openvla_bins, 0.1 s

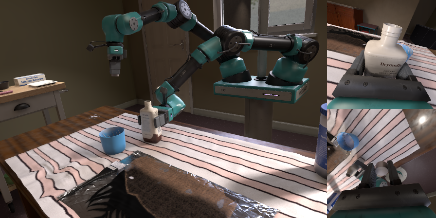R -211 -164 953, -4 98 20, -33 -20 92, 31. L -57 46 844, -56 31 -77, -82 -10 56, 69. Camera 394, -10 -94 -31

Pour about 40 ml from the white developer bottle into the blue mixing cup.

128 128 128 128 128 128 63 128 126 127 128 128 128 172
